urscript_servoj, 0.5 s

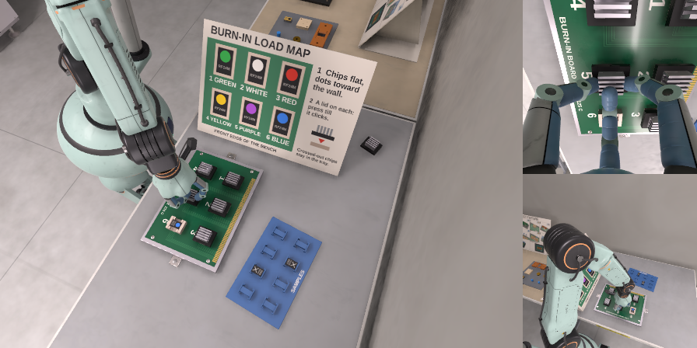R joints 37 9 137 16 26 -17, 242 -191 44, 3 1 -100, 82 -57 2, 22, tips 0 -22 145, 22 13 147, 8 -4 131. Torso joints 253. Camera 548 -448 790, -18 44 -88, 95 31 -4
servoj([0.6544, 0.1533, 2.3963, 0.2771, 0.4625, -0.2943])
rq_move(216)
set_thumb([0.000, -0.022, 0.145])
set_index([0.022, 0.013, 0.147])
set_middle([0.008, -0.004, 0.131])
set_torso([0.253])

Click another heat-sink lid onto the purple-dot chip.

servoj([0.6536, 0.1359, 2.3964, 0.2646, 0.4736, -0.2795])
rq_move(218)
set_thumb([0.000, -0.023, 0.146])
set_index([0.019, 0.011, 0.146])
set_middle([0.008, -0.005, 0.130])
